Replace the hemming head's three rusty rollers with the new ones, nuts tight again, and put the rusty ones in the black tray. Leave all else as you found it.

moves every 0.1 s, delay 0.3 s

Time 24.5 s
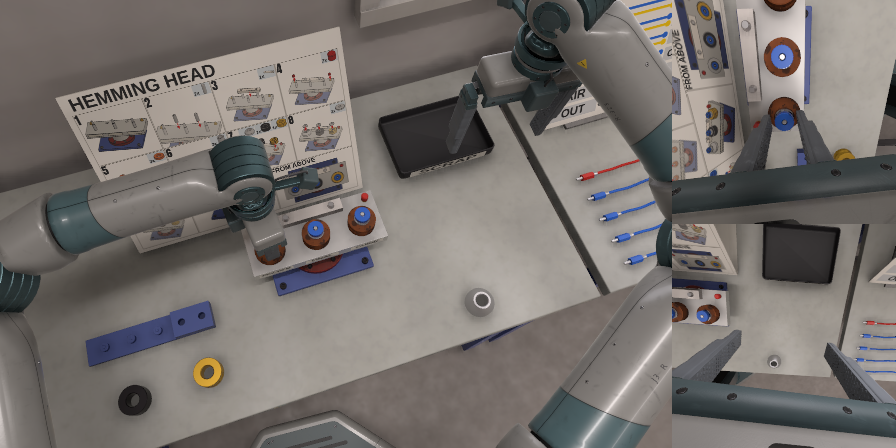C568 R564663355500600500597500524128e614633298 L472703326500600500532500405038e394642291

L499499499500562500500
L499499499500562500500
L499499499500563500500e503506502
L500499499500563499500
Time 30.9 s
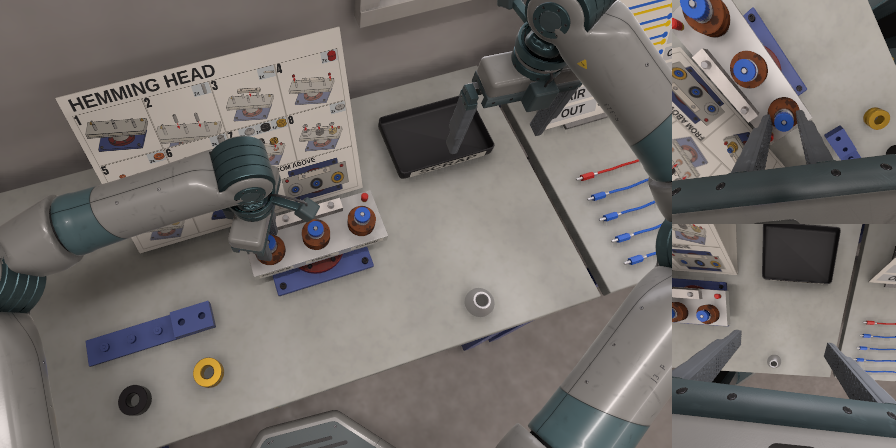C568 R564663355500600500597500523128e614633298 L472703325500600500474500403038e395645292

L500499498500562499500
L500499499500562499500e501507501
L499500499500563500500
L499500499500560500500
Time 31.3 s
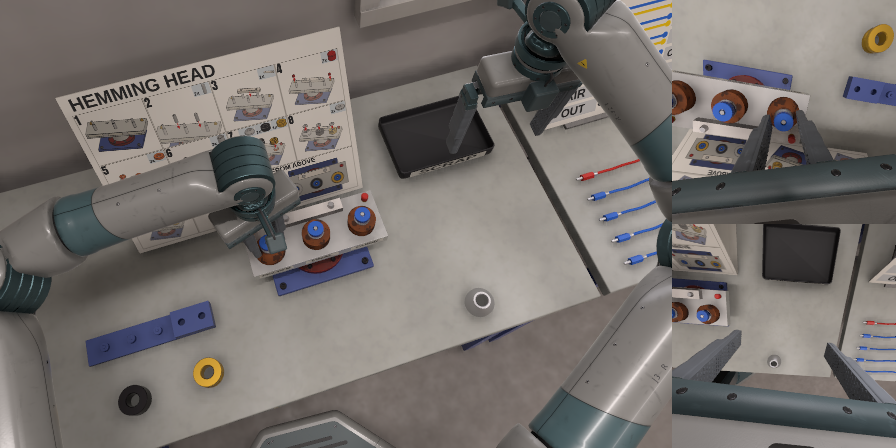C568 R564663355500600500597500524128e614633298 L472703325499600500409499458038e395648292

L499499499500547500500
L499499499500527500485
L499499499500493500500e501497500
L499499498500462500500
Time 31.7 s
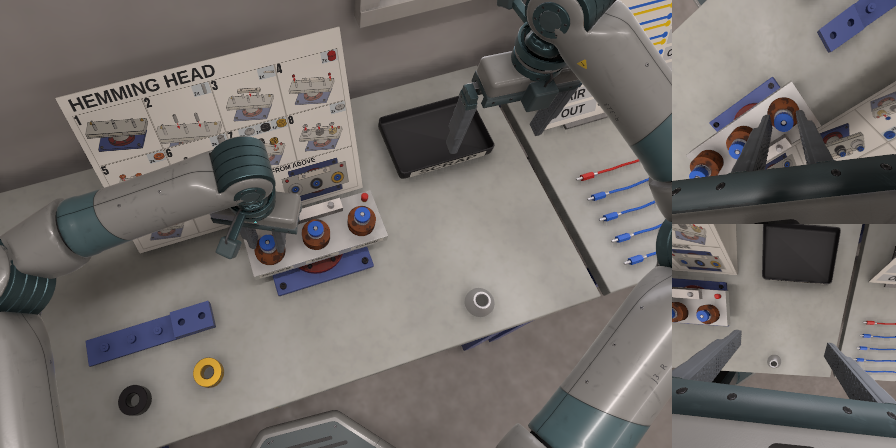C568 R564663355500600500597500524128e614633298 L472703325500600500403500524038e395649293

L499499498500442500500
L499499498501435500493
L499499499501434500504e499495499
L499499499500434500500
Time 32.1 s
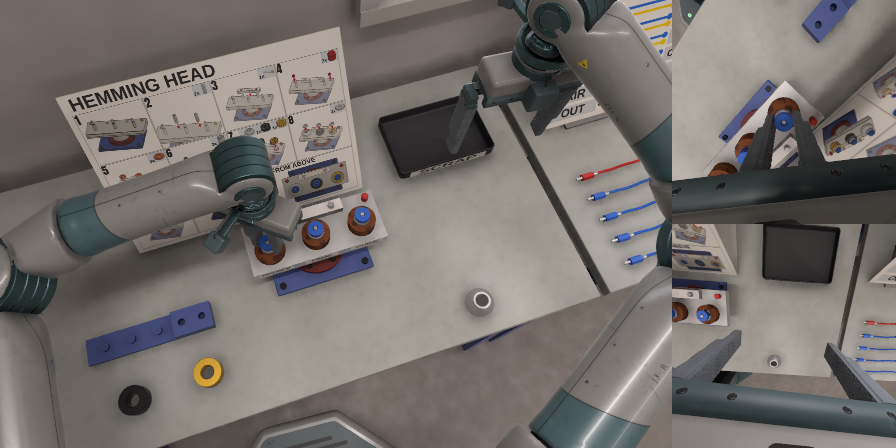C568 R564663355500600500597500523128e614633298 L472703326500600500404500528027e395649293

L499499499500434500500
L499499499500434500500e500493499
L499499499500434501500
L499499499500434501500
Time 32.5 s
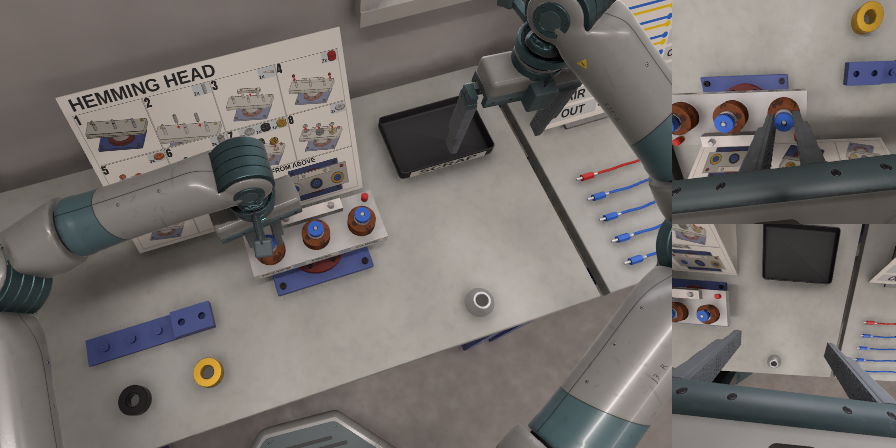C568 R564663355500600500597500524128e614633298 L472703326500600500413500450027e395647292

L499499499500434501500e502491499
L499499499501434500500
L499499499501434500500
L499499499500434500500
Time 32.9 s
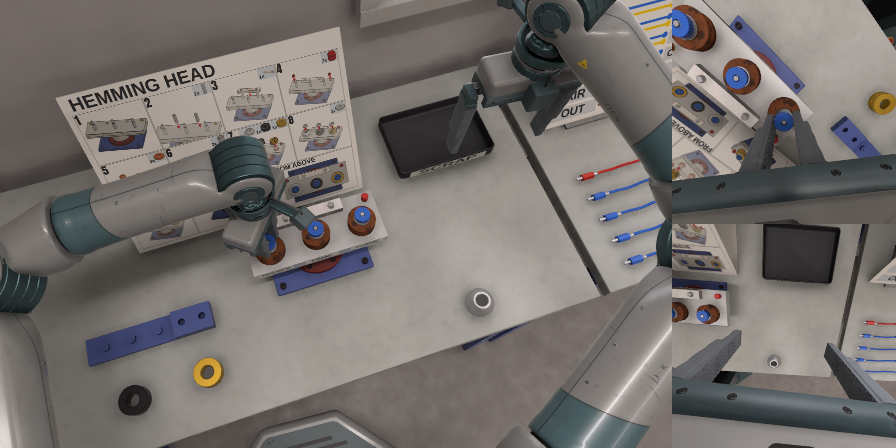C568 R564663355500600500597500524128e614633298 L472703325500600500477500403027e395645292

L499499499500434500500e502490499
L499498499500434501500
L499498499500434501500
L499498499500434501500
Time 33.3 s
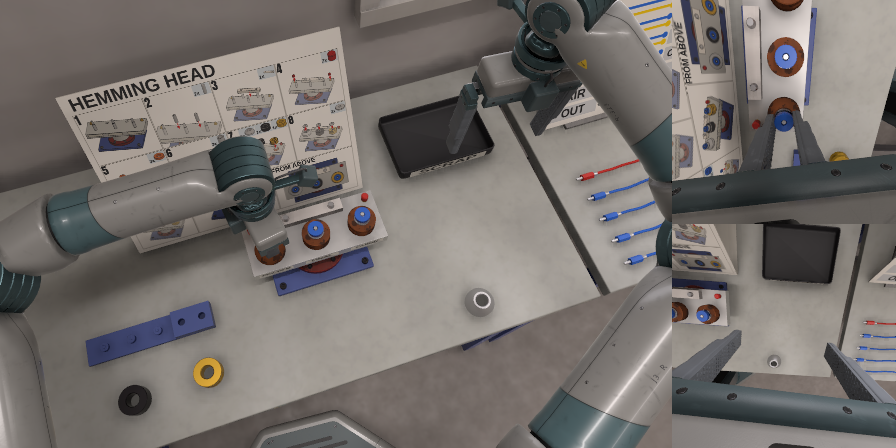C568 R564663355500600500597500524128e614633298 L472703325500600500555500417027e394642291

L499498499501434500500e502489498
L499498499501434501500
L499498499501434501500
L499498499501434501500e504487498
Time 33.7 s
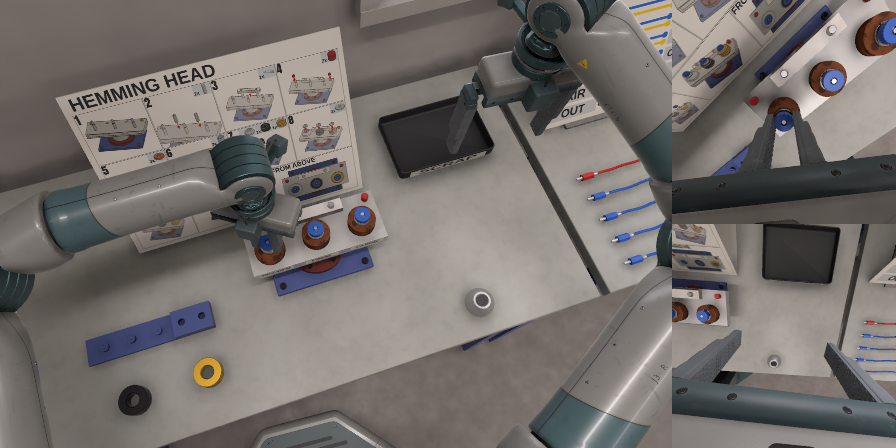C568 R564663355500600500597500524128e614633298 L472703325500600499599500483027e395638290

L499498499501434500500
L499498499500434500500
L499498499500434500500e504486497
L499498499500438500500
